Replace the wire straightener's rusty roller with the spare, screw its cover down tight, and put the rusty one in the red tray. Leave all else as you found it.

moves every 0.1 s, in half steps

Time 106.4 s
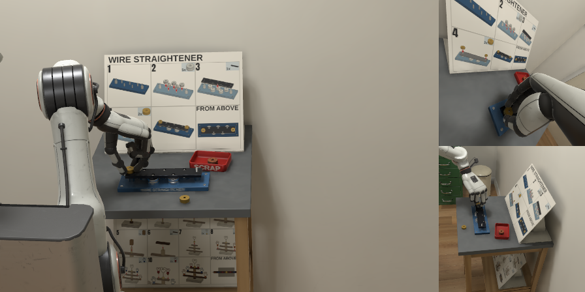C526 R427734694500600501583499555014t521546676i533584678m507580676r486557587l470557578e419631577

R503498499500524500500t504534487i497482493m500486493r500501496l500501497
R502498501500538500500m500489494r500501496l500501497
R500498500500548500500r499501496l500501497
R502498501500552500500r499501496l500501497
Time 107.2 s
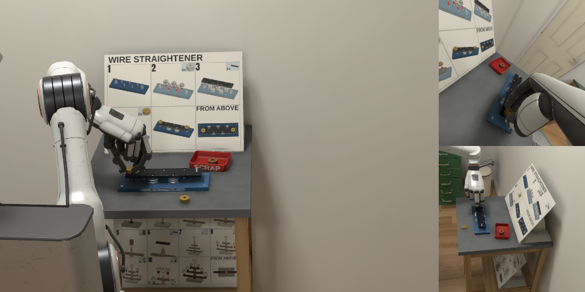C526 R427733695501600501599499488013t516547675i533581677m508582677r486560580l469559572e414642594

R504500497499552502500t512533487i497485494m500484492r499502499
R504500497498540499500
R501502498498526499500
R503502499500520500500
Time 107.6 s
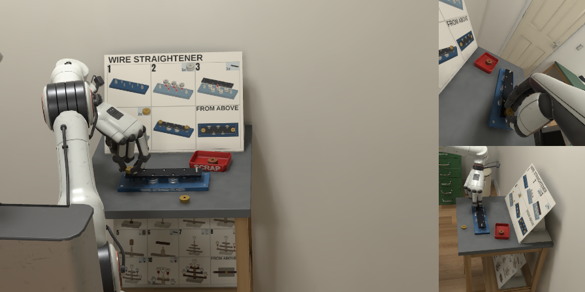C526 R427733695501600501593499463013t515548675i534581677m509583677r485561579l469559572e413649602

R501498498500498500500t514532488
hold
Rt515532488m498482491
hold
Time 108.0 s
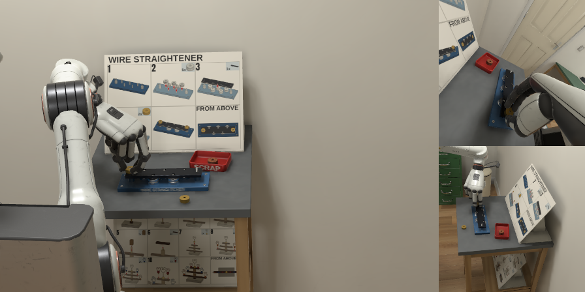C526 R427733695501600501594499466013t516548675i534581677m509583677r485561579l469559572e413648602

hold
Rt512526491i497488495m500486493
R504500497500500500500t505510498i499495499m501495498
Rt499500500i500501500m501500500
Rt500499500i500501500m500501500
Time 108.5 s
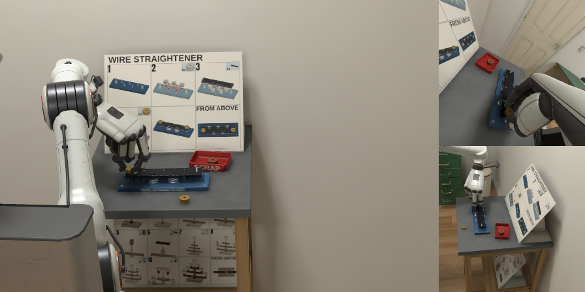C526 R427733695501600501594500466016t516546675i535582677m508584678r485561579l469559572e413648601

R501500498500504500500t500499500i500502500m499502500
R501498498500502500500t501499500i500502500m499502500
R501488498501490498500t501496500i500506500m500506500r500499501l500499501
R504476495501478498500t504489500i500514500m501512500r500498506l501498505
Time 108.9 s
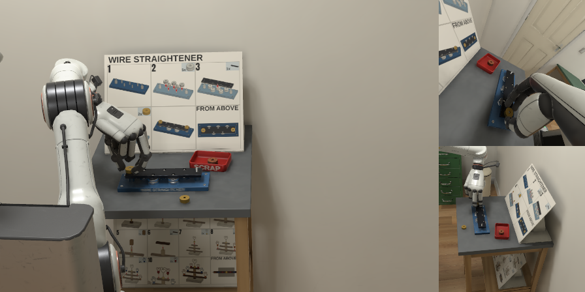C526 R427732695501600501596499471024t517542675i535587677m508589677r485560580l468559573e413648601

R515468487502466501500t504487500i499515500m501513500r500498505
R530470479499454502500t503492501r500498509l501498508
R552476465500446500500i499504501r500500506l500499505
R570486453502440501500t501500501r500501505l500500504
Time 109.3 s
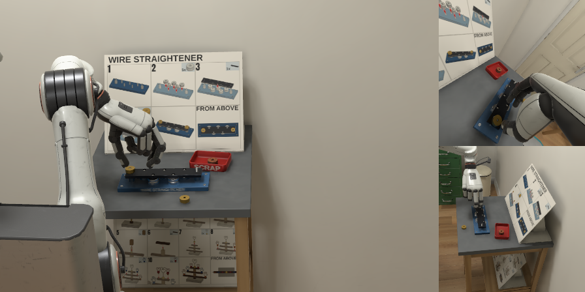C526 R434727690501600500600499502047t520532676i534600678m508600678r486558589l469556580e417636586

R579492444502436501500r500500503l501500502
R585494440500434500500l501500502
R586496439500434500500r500499502l501500502
R583498440502436501500r500499502l501500502
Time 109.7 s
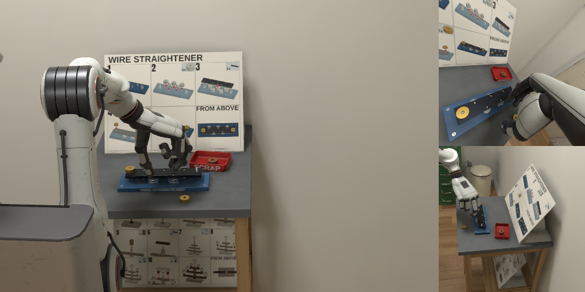C526 R453727676499600499583501555046t521532677i533600678m508600678r486558592l469556583e426625561

R576506445502442501500l501499501
R566516453503450499500
R543532469503468499500l500499500
R521542483501488498500
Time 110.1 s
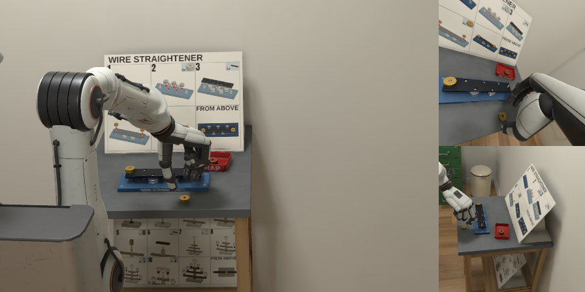C526 R464732668499600500562501579046t521532677i533600678m508600678r486557593l470555584e427623548

R507538494501498498500
R503528499
R501514498
R501506498
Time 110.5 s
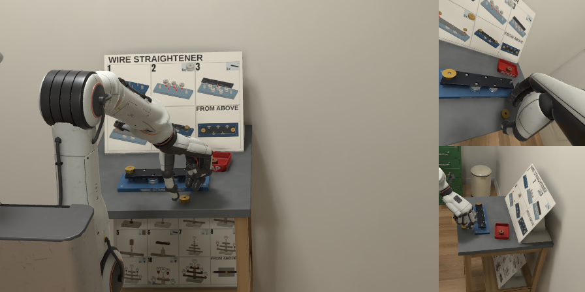C526 R465738668500600500561500579046t521532677i533600678m508600678r486557593l469555584e428624551

hold
hold
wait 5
R498500499
hold
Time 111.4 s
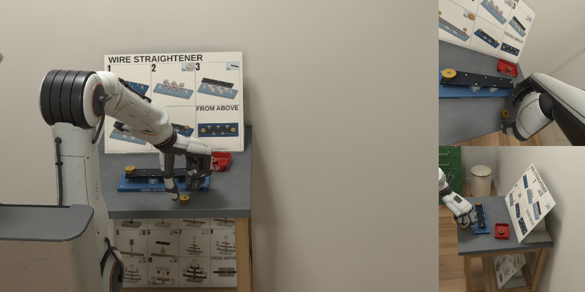C526 R465738668500600500562500579046t521532677i533600678m508600678r486557593l469555584e428624551

hold
R500498500
hold
R500500500t500503500i500497500m501499501
R501510498t500506500i500494500m501496501
R501520498i500494500m500495500
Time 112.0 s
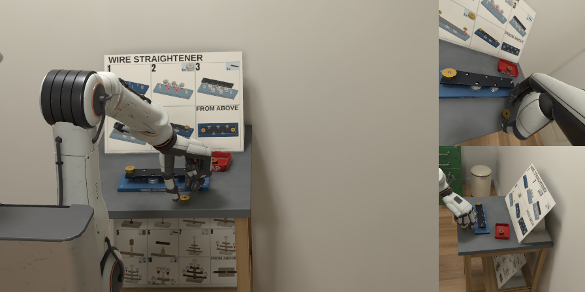C526 R465739668500600500562500579039t521536677i533596678m509598679r486557593l469555584e428624551

R501524498t500505500i500494500m500494500
R501520498t500504500i500494500m500494500
R501510498t500504500i500494500m500494500
R501504498t500504500i500494500m500494500
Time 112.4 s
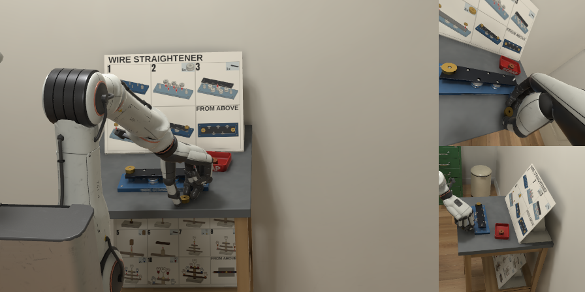C526 R465743668500600500561500579027t521541677i533589678m509590678r486557593l469555584e429624554

Rt500505500i500494500m500494500
Rt500505500i500494500m500494500
Rt500505500m500494500
Rt500503499i500497499m500498499
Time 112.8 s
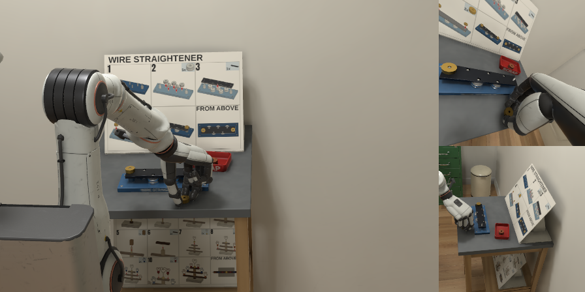C526 R465743668500600500562500579019t521544677i534584679m509585679r486557593l469555584e429624554

Rt501509497i499495498m500496497r500500498l501501498
Rt501515495i499493497m499494496r500500496l501501496
Rt502517495i499492497m499493497r500500496
Rr500500496l501501496
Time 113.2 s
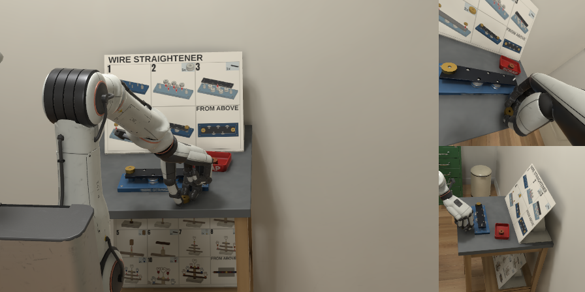C526 R465744668500600500562500579016t521546676i534583678m508584678r486557590l470556581e429624554

Rr500500496l501501497
Ri498491497r500501496l501501497
Rr500501496l500501497
R500486500
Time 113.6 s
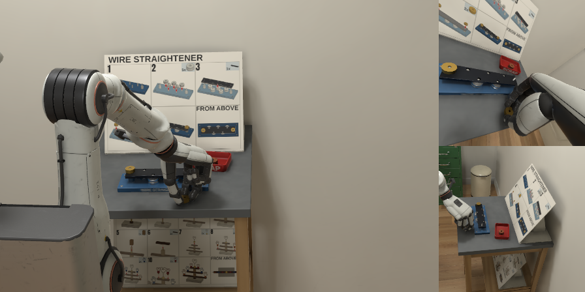C526 R465743668500600500562500579015t520547676i535583678m508583677r486558585l470558576e429624554

R500472500i497491497r500501496l500501497
R500450500
R502436505r500501497l500501497
R509442528r499502498
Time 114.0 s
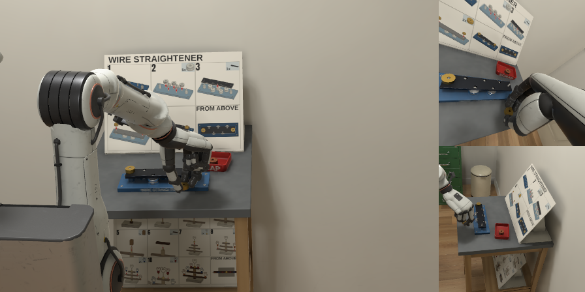C526 R465734669500600501562500579016t520547676i534584678m508583677r486559581l469559574e428624549

R518458552
R523480570
R525492578
R522498566
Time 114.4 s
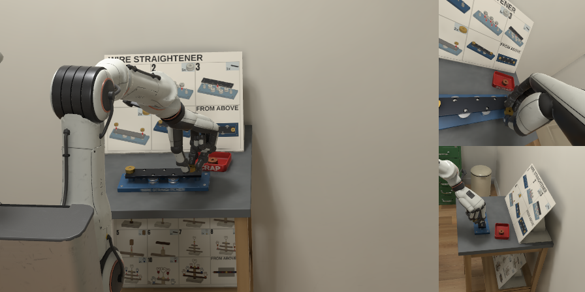C526 R470728685499600499562501579016t520547676i534584678m508584677r485560580l469559572e431626561

R517498550
R511498534t504514496r500501499
R507500519
R503498508
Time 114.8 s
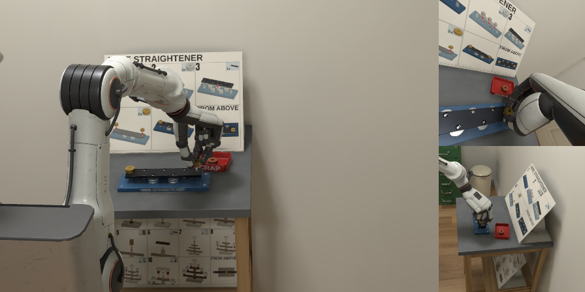C526 R473729691499600499562501579016t521546676i534584678m508583677r486561580l469559572e433628569

R503496504
hold
hold
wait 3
R498500499
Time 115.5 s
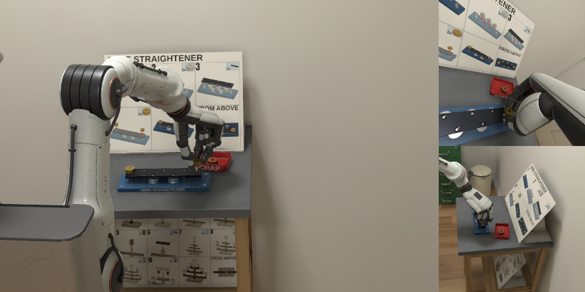C526 R473728692500600500562500579016t521546676i534584678m508583677r486561580l469559572e433628569

R498504499
R499506497
R501508498
R501508498
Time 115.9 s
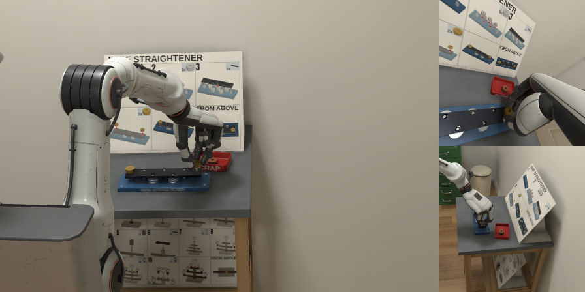C526 R473730692500600500562500579016t521546676i534584678m508583677r486561580l469559572e433628569

R501510498
R501510498
R499510497
R499506497
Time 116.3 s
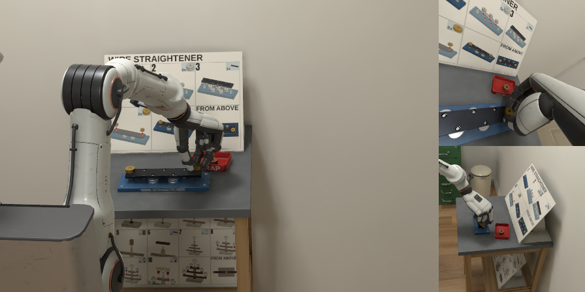C526 R473733692500600500562500579015t522546676i534584678m508583677r486561580l469559572e433628570

hold
R501498498
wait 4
Rt502514496i498490496m501496498
R499498497500502500500
R499498497500516500500
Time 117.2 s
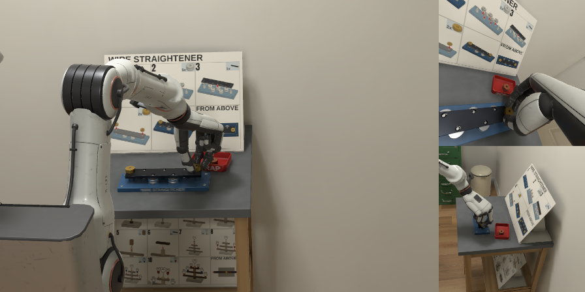C526 R473733692500600500563500577016t522546676i534583678m509584677r486561580l469559572e433628570

R498498499500534500500
R498498499500556500500
R498498499500570500500
R498500499498562499500
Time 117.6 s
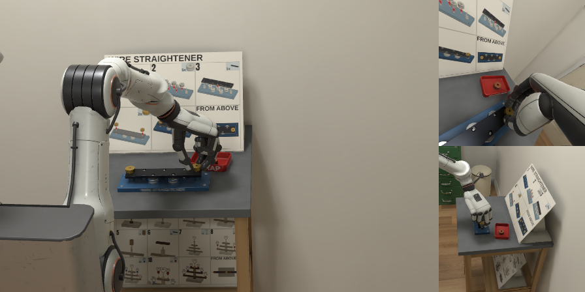C526 R473733692499600501590500544015t520547676i534583678m509584677r486561580l469559572e431630576

R498500499498546499500
R498498499498524499500
hold
hold
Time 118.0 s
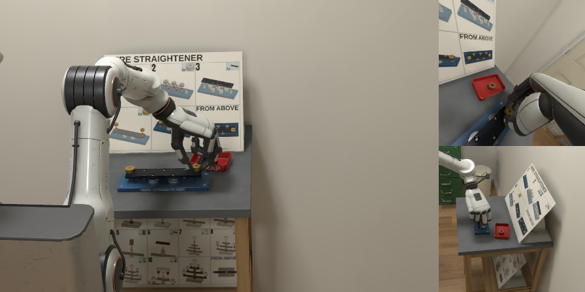C526 R473733692500600500595500530015t520547676i534583677m509584677r486561580l469559572e431633581

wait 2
Rt502507498i499495498m500497499
Rt500499500i500499500m500499500
Ri500501500m500501500
R501500498t500498500i500502500m500502500
Rt500498500i500502500m500503500
Rt500497500i500503500m500503500
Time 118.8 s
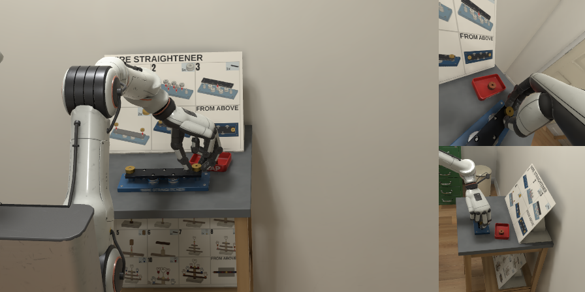C526 R473733692500600500595500530021t520544676i535586678m509587678r486561580l469559572e431633581

R504498500t501492500i499510500m500510500r500499502l501498504
R511500505i499510500r500497509l500498504
R516500523i499508500r500499507l501498508
R520498538r500499504l501499506
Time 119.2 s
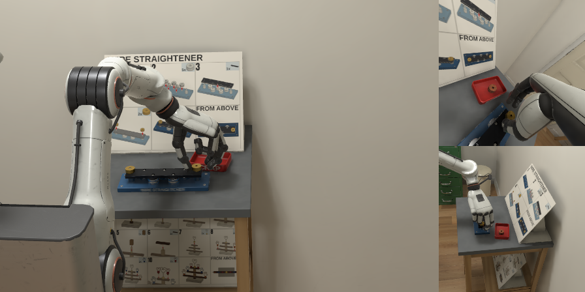C526 R475733696500600500595500530041t520534676i534596678m509597678r486559587l469556579e431634583

R533498533r500500503l500500504
R547498517t501502500l500500502
R548496492t500504500r500500503l500500502
R539496469t498505500r500500503l501500502
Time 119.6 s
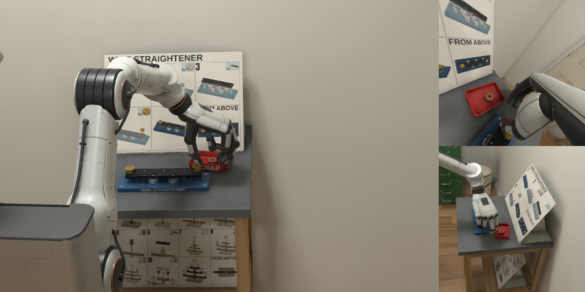C526 R484733698500600500595500530039t528536677i534597678m509597678r486558590l469556582e434637588

R518498456t494503500r500500503l501500502
R496500452t492499500r500499502l501499502
R474500461t493496500r500499502
R457500478t495493501
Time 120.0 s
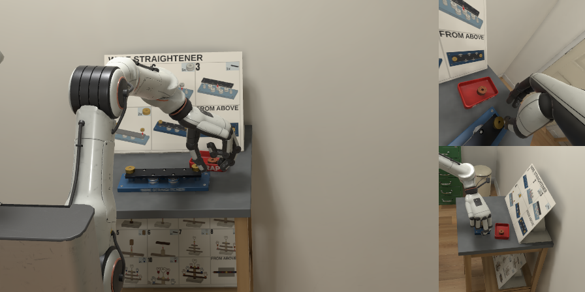C526 R482733690500600501595500530033t518543675i534597678m509597678r486557593l470555585e434633581

R453500500t498491501
R461502522t502491501
R481500535t505494501
R504498539t507499501
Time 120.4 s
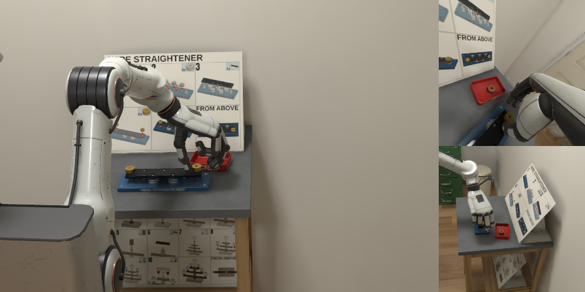C526 R476733695500600500595500530045t518530677i534597678m509597678r486557594l470555585e432634583

R525498532t506502500
R541498517t504506500
R545496494t501508499
R538496471t498509499
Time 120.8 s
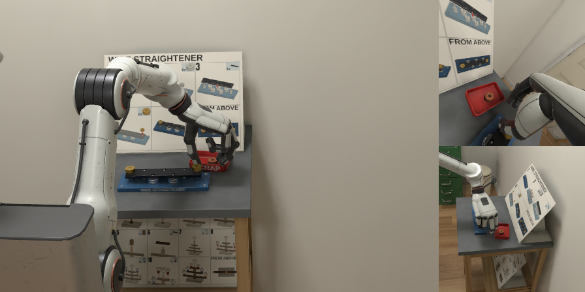C526 R483733698500600500595500530043t531532677i534597678m509597678r486557594l470555585e434637587

R520498456t494507499
R499498449t488504499
R475498460t489497500
R457500478t492494501
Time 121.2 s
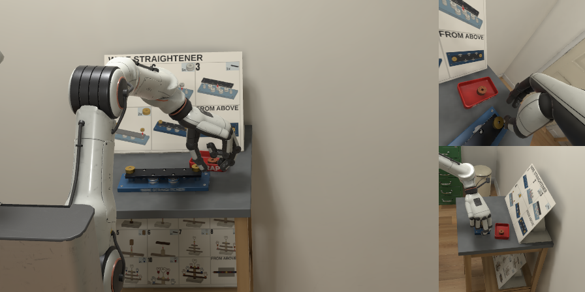C526 R482733690500600501596500530031t518544675i534597678m509597678r486557594l470555585e434633581

R455500501t497491502
R461502522t501491502
R480500537t505493501
R501500540t508497501
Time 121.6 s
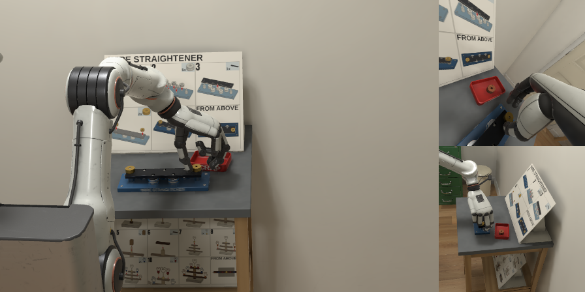C526 R476733695500600500595500530046t515530677i534597678m509597678r486557594l470555585e432634583

R525498532t509502500
R541498517t506506499
R545496494t503509499
R539496472t499510499
